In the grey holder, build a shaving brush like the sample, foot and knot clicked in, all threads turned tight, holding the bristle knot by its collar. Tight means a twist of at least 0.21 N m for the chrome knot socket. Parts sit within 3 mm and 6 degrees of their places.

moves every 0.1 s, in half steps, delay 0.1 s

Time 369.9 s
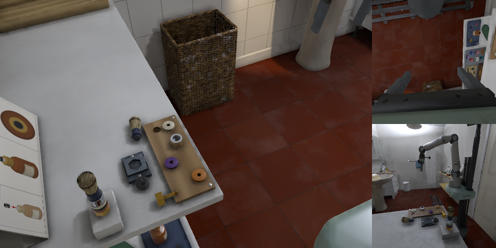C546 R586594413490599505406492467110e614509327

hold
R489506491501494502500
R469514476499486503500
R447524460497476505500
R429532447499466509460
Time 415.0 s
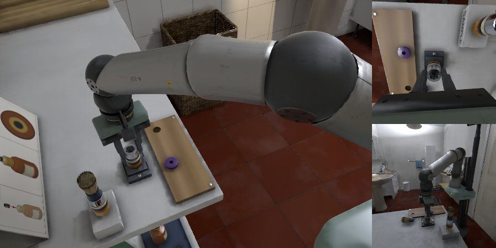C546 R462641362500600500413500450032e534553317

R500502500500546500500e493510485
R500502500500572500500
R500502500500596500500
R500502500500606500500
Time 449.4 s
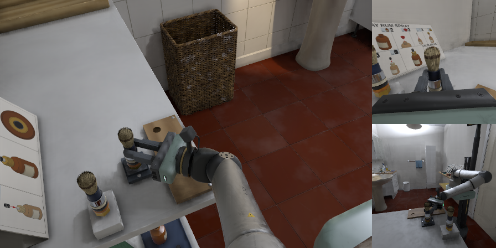C546 R461636362405502532532500595033e533594265

R501508502
R500514500
R502518499499500498493
R502522499
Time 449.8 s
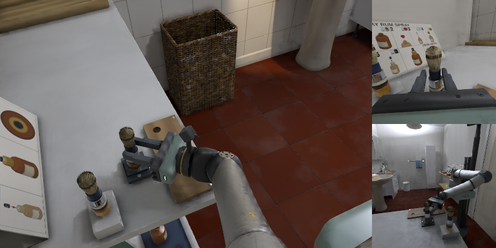C546 R461636362405501532532500595035e533594265

R502528499
R502532499
R498502501499500496500
R500502500
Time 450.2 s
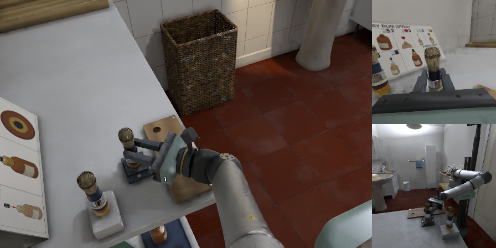C546 R461636362405499532532500595030e533596265

hold
hold
hold
hold
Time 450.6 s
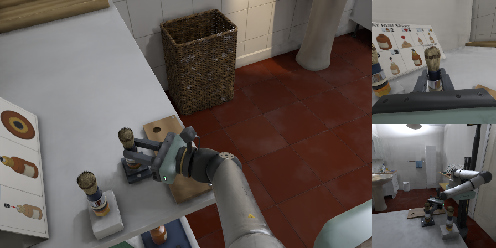C546 R461636362405500532532500595028e533595265

R502504499497502497528
hold
R502504499499500496500
hold
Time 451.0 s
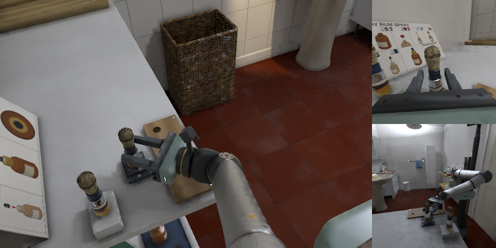C546 R461636362405502532533501595057e534594264

hold
Re495478512
Re493460523
Re493456525
